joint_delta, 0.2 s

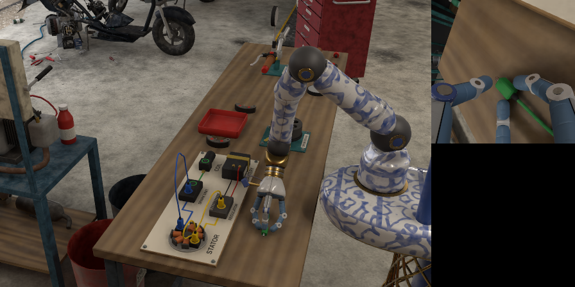R joints -22 45 -22 133 91 58 7, 373 177 862, -1 68 -73, 1 -73 -68, 31, tips 0 -24 147, 21 11 147, -21 12 146. Torso joints 580. Base. Camera 189 1355 1857, 24 -82 -51, -96 -28 0

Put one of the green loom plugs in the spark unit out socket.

R500502501498503499499499i500500500m500500500 B500500500
